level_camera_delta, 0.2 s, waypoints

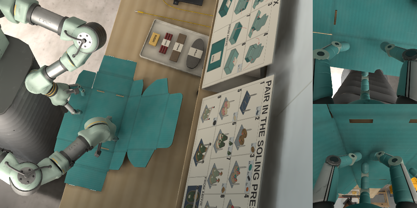R -136 1574 468, 7 96 29, -73 -14 66, 20, tips 0 -17 145, 15 11 146, -16 10 147. L -271 1578 584, 49 87 -3, 36 -23 -91, 73, tips 0 45 146, 39 -22 146, -39 -22 146. Base. Camera 1593, 3 94 35, 100 -4 0

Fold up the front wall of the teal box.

R498510501500500501505t500495502i504497502m500500500 L510499497499500498499t500500500i500500500m500500500 B500500500
